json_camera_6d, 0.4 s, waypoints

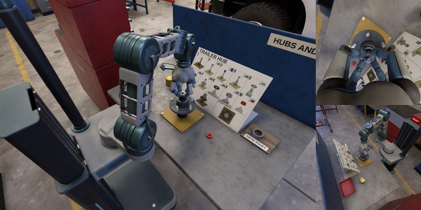R 124 -62 857, 8 71 70, 89 -37 27, 27, tips 0 -23 156, 24 0 156, 0 23 156, -23 0 156. Base. Camera 742, -8 -71 -70
{"arm": {"position": [0.124, -0.062, 0.857], "rotation": [-0.453, -0.600, 0.659, 0.888, -0.370, 0.273], "gripper": 0.027, "thumb": [0.000, -0.023, 0.156], "index": [0.024, 0.000, 0.156], "middle": [0.000, 0.023, 0.156], "ring": [-0.023, 0.000, 0.156]}, "base": [0.000, 0.000, 0.000]}

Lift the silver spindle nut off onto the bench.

{"arm": {"position": [0.123, -0.065, 0.855], "rotation": [-0.979, -0.075, 0.191, 0.188, -0.701, 0.688], "gripper": 0.012, "thumb": [0.000, -0.007, 0.148], "index": [-0.003, 0.000, 0.141], "middle": [0.000, -0.002, 0.142], "ring": [0.003, 0.000, 0.141]}, "base": [0.000, 0.000, 0.000]}
